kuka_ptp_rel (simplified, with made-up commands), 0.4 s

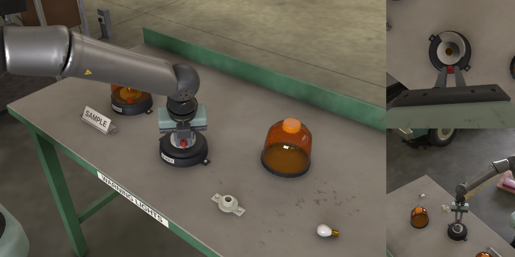R joints 62 30 35 96 1 55 -77, 515 -262 76, 23 21 -95, 71 -71 1, 18. Torso joints 447. Camera -7 -753 662, 60 52 -61, 65 -76 -2

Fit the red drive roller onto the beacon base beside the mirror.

PTP_REL {A1 -0.47, A2 1.71, A3 -0.57, A4 0.29, A5 -0.52, A6 -1.30, A7 -0.13}
GRIP(9.7)
